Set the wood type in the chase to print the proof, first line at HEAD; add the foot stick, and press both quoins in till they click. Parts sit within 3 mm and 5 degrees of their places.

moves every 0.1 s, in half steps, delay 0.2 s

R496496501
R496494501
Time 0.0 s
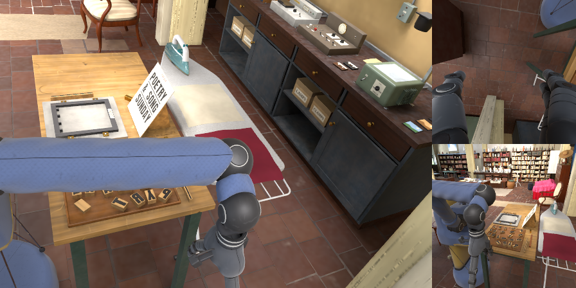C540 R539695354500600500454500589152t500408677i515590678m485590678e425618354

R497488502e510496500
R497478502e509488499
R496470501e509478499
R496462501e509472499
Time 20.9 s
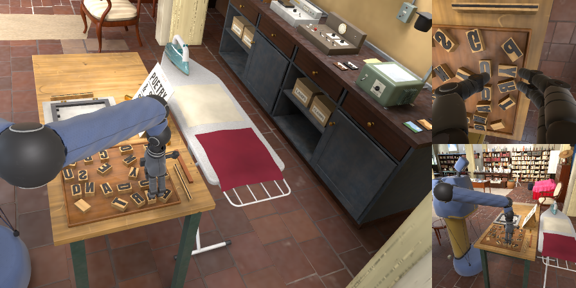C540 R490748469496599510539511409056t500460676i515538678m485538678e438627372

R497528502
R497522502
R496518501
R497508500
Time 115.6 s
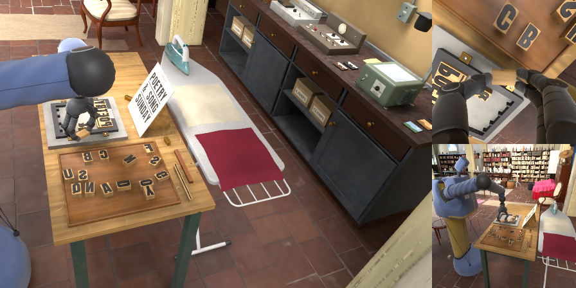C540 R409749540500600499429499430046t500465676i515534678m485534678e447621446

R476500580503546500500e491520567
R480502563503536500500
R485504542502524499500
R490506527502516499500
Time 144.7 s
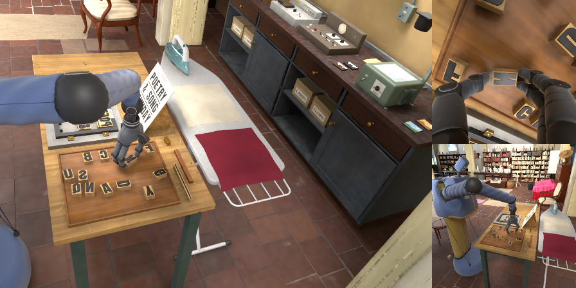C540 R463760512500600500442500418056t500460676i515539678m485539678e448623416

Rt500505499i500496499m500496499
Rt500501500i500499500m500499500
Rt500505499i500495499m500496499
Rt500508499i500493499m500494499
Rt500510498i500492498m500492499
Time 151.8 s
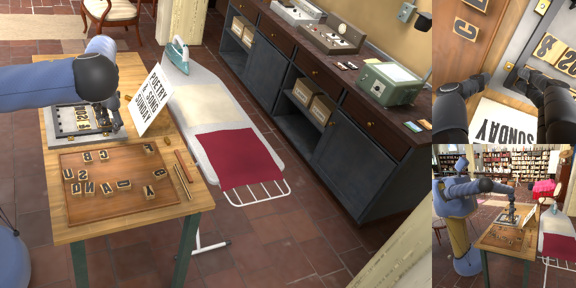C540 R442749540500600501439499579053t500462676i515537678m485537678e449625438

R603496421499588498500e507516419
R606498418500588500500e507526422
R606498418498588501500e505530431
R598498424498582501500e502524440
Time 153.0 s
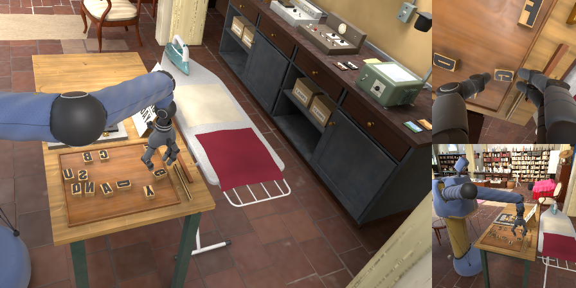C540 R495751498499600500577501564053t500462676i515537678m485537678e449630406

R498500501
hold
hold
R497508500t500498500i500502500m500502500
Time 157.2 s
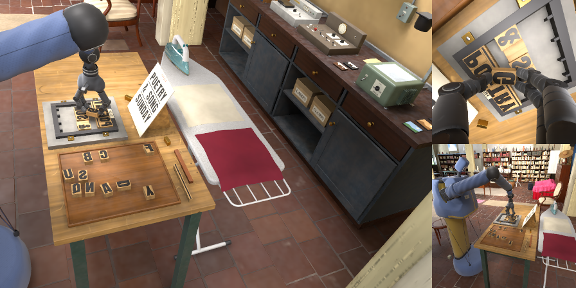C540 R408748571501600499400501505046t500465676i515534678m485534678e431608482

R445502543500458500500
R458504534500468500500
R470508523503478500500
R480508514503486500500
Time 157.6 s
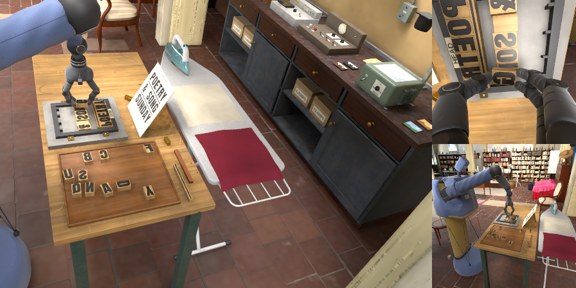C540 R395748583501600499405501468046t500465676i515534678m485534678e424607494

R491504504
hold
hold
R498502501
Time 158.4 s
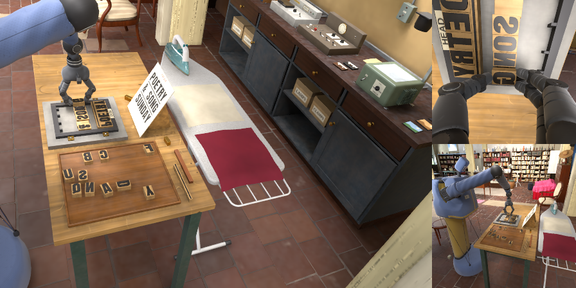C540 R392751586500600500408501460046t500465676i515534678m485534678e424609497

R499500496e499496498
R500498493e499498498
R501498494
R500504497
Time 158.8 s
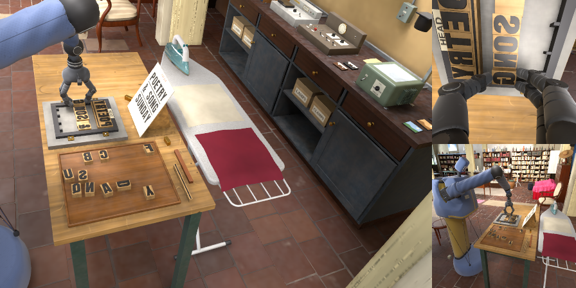C540 R392752585501600500408501460046t500465676i515534678m485534678e424608496

R499508498
R497510500
R497510500
R497506500
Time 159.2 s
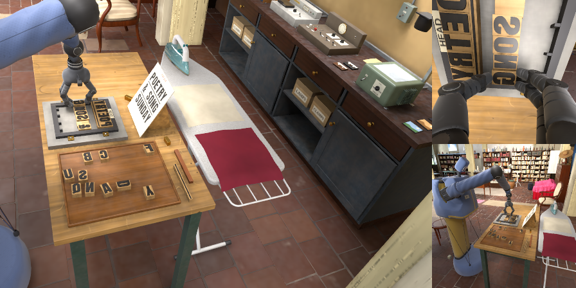C540 R392753585500600501408501460046t500465676i515534678m485534678e424609497

R498502501
hold
hold
R498498501
hold
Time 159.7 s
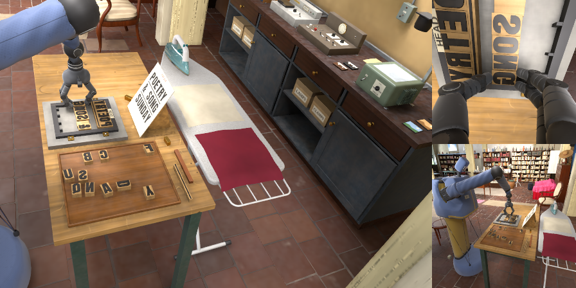C540 R392754585500600500408500460046t500465676i515534678m485534678e424610497

hold
R497498500
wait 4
Rt500507498i500495499m500495499
Rt500502500i500498500m500499500
Rt500499500i500501500m500501500
Rt500498500i500502500m500502500
Rt500498500i500503500m500503500
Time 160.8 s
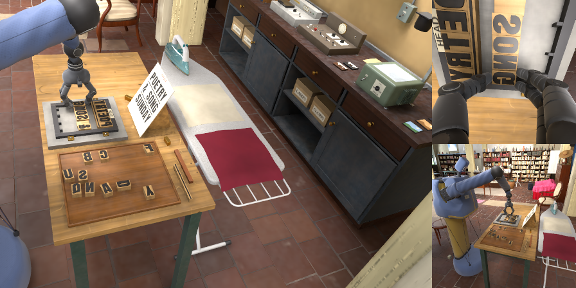C540 R392754585500600500408501460049t500464677i515535678m485535678e424610497

Ri500502500m500502500
R498496501i500501500
R497492500m500501500
R497484500t500499500
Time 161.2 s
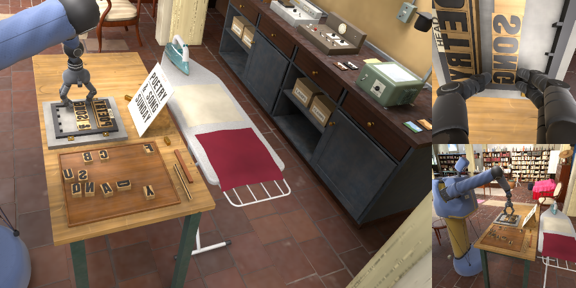C540 R393754585500600500408501460052t500462677i515537678m485537678e424610497

R502476496500504500500
R509470491498508501500
R519476485498514501500
R529486479500522500500
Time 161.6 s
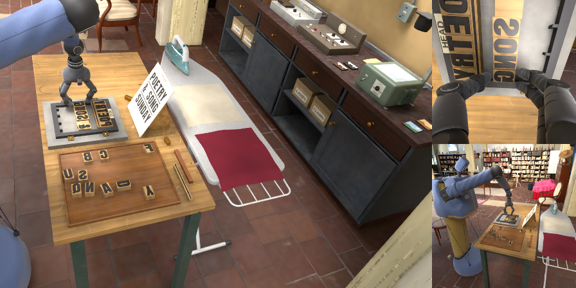C540 R393750584500600500407500463053t500462677i515537678m485537678e425607494

R539494472500530500500
R548498464499536498500i500501500
R561498455499544498500e533510445
R571498448500552500500e536512436
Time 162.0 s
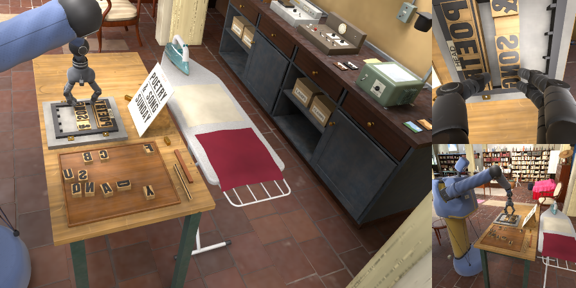C540 R402748578500600500401500483053t500462677i515537678m485537678e430608486

R581498441500560500500e541516423
R591498434500566500500e542522417
R599498428500570500500e542524410
R605498427500574500500e538526408
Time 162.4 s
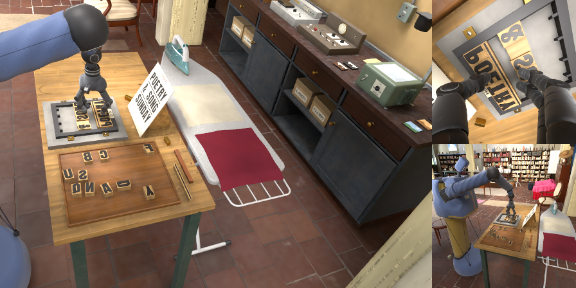C540 R422748563500600500406500533053t500462677i515538678m485537678e438611470

R605498427500576500500e532526409
R604496425499576498500
R605496424499576498500
R605498424499576498500e521528419
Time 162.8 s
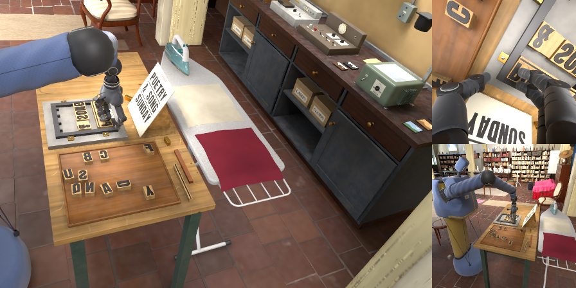C540 R445748546500600500438500579053t500462677i515538678m485537678e445616449

R605498424500576500500e516526425
R608496424500578500500e513526428
R607496425499578498500e512532433
R605496424499576498500e509530440
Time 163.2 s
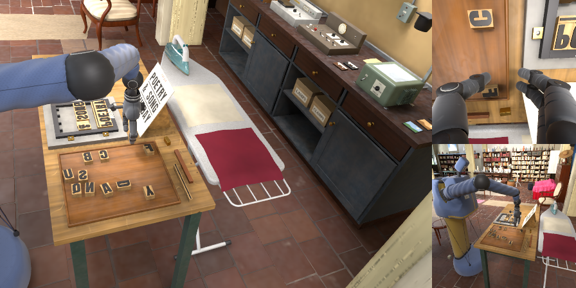C540 R468748529499600501491499600053t500462677i515538678m485537678e448621431

R605498424499576498500e507526447
R605496424499576498500e506528457
R600496430499572498500e505528462
R593498435499568498500e504528468
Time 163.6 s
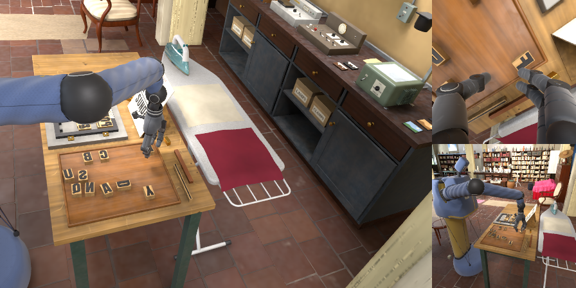C540 R488748514499600500540500592053t500462677i515538678m485537678e449626418

R582498440499560498500e505526479
R574496448499552498500e503522483
R562498456499544498500e504520495
R550504463499538498500
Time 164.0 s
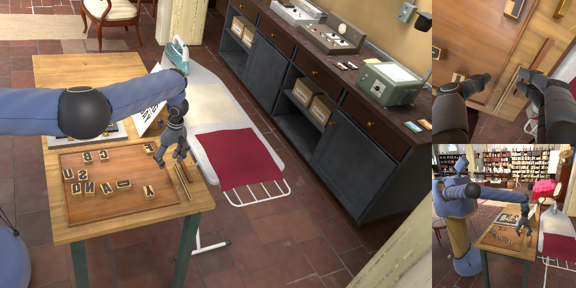C540 R509748499499600500579500561053t500462677i515538678m485537678e450631412

R541512471499530498500
R531520478500522497500
R520522486500516497500
R509516491499510498500
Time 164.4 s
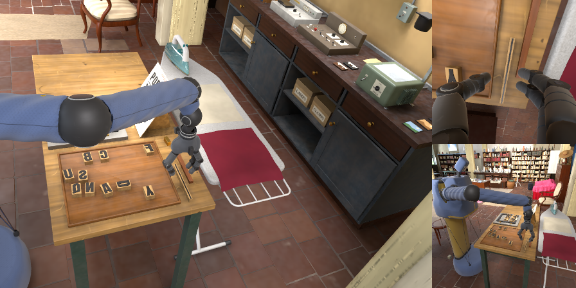C540 R517751493499600500590500544053t500462677i515538678m485537678e451635411

R502506499
hold
hold
hold
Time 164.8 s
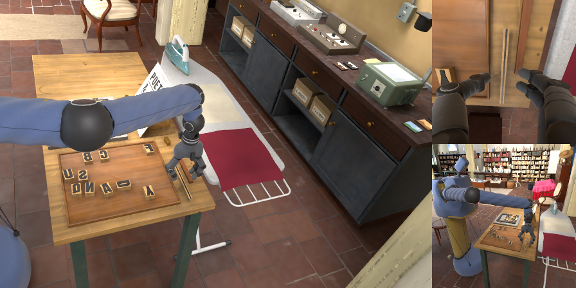C540 R518754492500600500592500540053t500462677i515538678m485537678e451637411

hold
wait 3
R496496501500494500500t500505500i500495500m500496500
R496496501500488500500t500511500i500488500m500489500
R496496501500476500500t500507500i500493500m500493500
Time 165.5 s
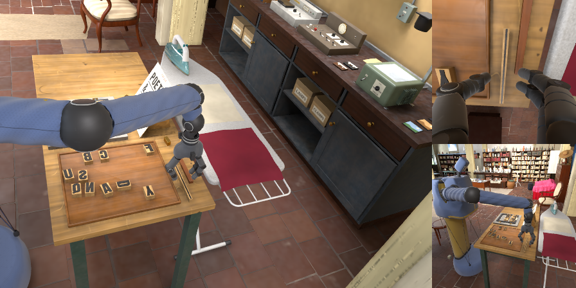C540 R518754492500600500591500541053t500462677i515538678m485537678e451637411

R496496501500464500500t500504499i500498500m500498500e500492510
R497496500500448500500t500503500i500498500m500498500
R498496501499436498500t500502500i500499500m500499500
R496498501499422498500t500505499i500495499m500496499e498484514
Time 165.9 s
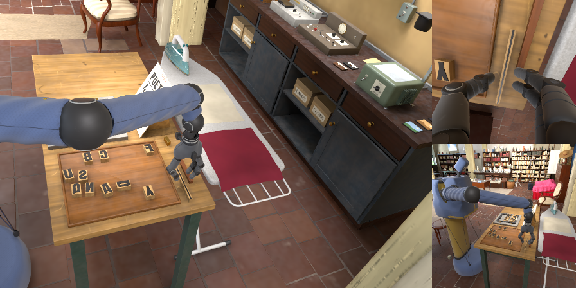C540 R518754492500600500577500564037t500471676i515530678m485530678e451634412

R496496501500412500500t500501500i500499500m500501500
R496496501500404500500t500504499i500497500m500498500e494474516
R494496499500400500500t500499501i500499501m500498501
R496494501500398500500t500501500i500499500m500499500e494472519
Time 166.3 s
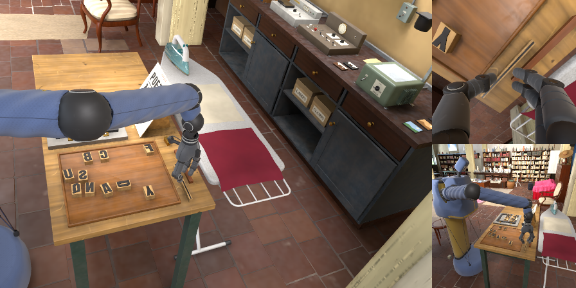C540 R518754492500600500532500595031t500474676i515527678m485528677e450629414

R496496501502398499500t500505499i500496499m500496499
R496496501500396497500t500499500i500499500m500499500e494472523
R494498499499398498500
R496496501500398500500i500502501e492470530
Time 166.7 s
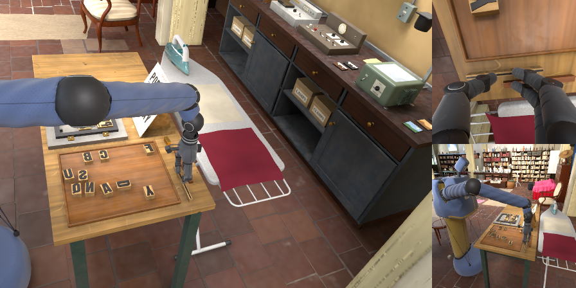C540 R518754492500600501458499591026t500477676i515524677m485525677e448622417

R496498498500400500500i500501500
R497496500500400500500
R494496499500404497500
R496494501500416497500e499496508
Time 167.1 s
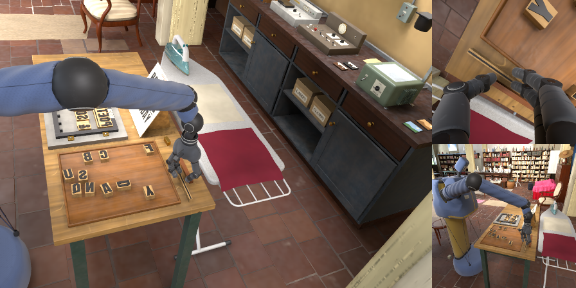C540 R517754491499600500404499528030t500473676i515525678m485526678e446614422

R496496501500430500500e509526491
R497498500500446500500e513538484
R497498500500458500500e513538484
R498496501500470500500e509530489
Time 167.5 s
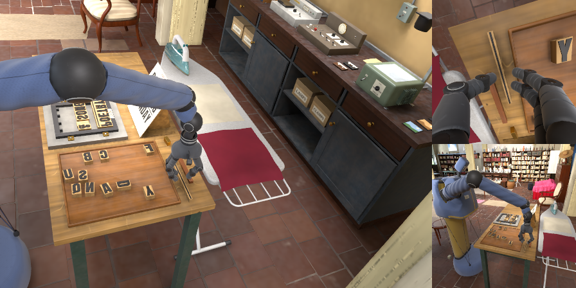C540 R517754491500600500402500479030t500473676i515525678m485526678e446615420

R497496502500482500500
Re506518501
R497496502499498498500
hold
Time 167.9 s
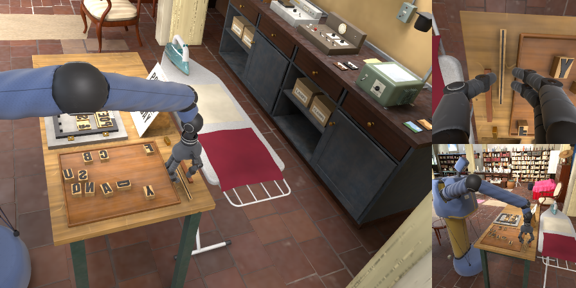C540 R517754491499600500408500460030t500473676i515525678m485526678e447618418

hold
R497506502
R498518504e510534500
R498528504e515552497
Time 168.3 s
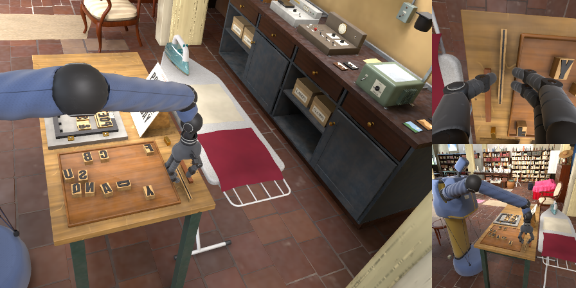C540 R517755491500600500408500460030t500473676i515525678m485526678e447619418

R498530501e515556494
R498522501e513548494
R497512502e509536499
R497504502
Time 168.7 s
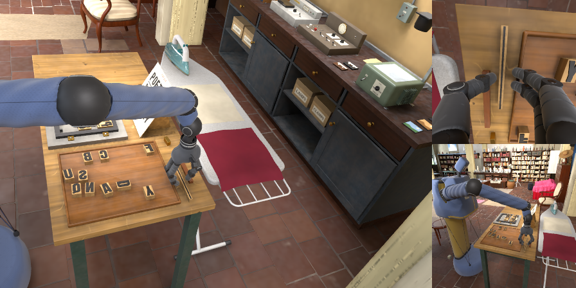C540 R517760492500600500408500460030t500473676i515525678m485526678e450628416

Rt500499501
hold
Rt500498501
Ri500502501m500502501
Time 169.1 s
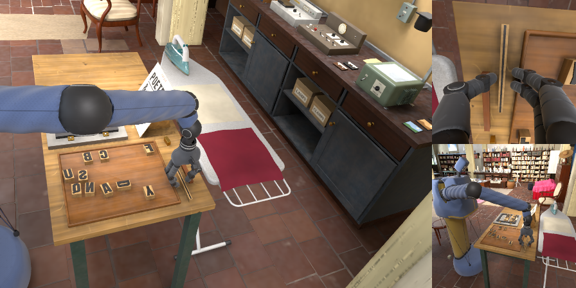C540 R517761492500600500408500460028t500474676i515525677m485525677e450630416

hold
Rt500505500i500497501m500497501
Ri500496501m500496501
Rt500506499i500496500m500496500
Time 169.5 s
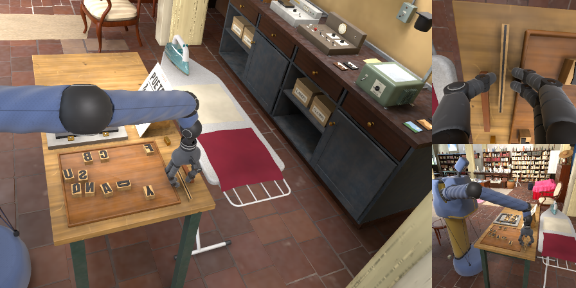C540 R517762492500600500408500460025t500475677i515523678m485523678e450630416

Rt500506500i500495500m500495500
Rt500505500i500495500m500495500
Rt500505500i500495500m500495500
Rt500505500i500495500m500495500
